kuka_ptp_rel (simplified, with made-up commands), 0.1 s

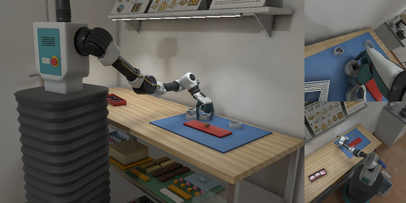R joints 44 14 43 -27 -80 81, 568 -473 31, 0 0 -100, 5 -100 0, 41, tips 15 8 124, 15 85 126, 7 44 67, -10 41 60, -22 41 54. Torso joints 403. Base. Camera -915 -1019 500, 83 50 -25, 52 -85 1

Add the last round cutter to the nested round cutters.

PTP_REL {A1 -0.08, A2 0.03, A3 0.69, A4 0.08, A5 -0.55, A6 -0.29}
GRIP(41.0)
SET_middle({middle_x 0.0, middle_y 0.3, middle_z 1.1})
SET_ring({ring_x 0.0, ring_y -1.0, ring_z 0.9})
SET_little({little_x 0.0, little_y 0.0, little_z 1.1})
